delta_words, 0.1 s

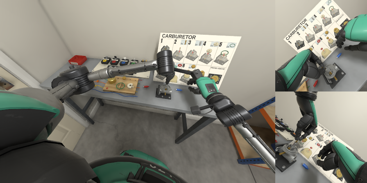R 267 362 335, -3 75 66, -5 -66 75, 8, tips 15 35 124, 21 58 125, 4 58 125, -12 59 122, -28 61 110. L 153 352 364, 5 99 11, -47 12 -88, 0, tips 15 -37 124, 16 -54 125, 6 -44 66, -10 -42 59, -21 -40 53. Base. Head 21 45. Camera 467, -3 77 64, 100 3 0

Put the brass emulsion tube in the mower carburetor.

R right 0 open 1t500500500i500500500m500500500r500500500l500500500 L right 1 open 1t501495499i500505498m500500500r500500501l500500500 B500500500
